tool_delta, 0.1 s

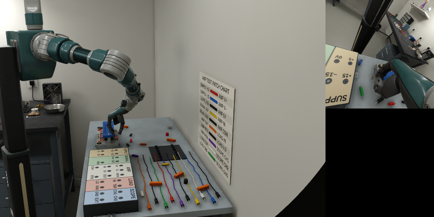R -233 519 1516, 1 100 -1, -96 2 29, 18, tips 15 30 124, 24 63 125, 7 64 125, -10 43 56, -22 42 51. Base. Camera 627, 0 26 97, 100 1 0

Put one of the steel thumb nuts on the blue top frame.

R475541493498500486485t501509498i500496498m500495498r500500500l500500500 B500500500
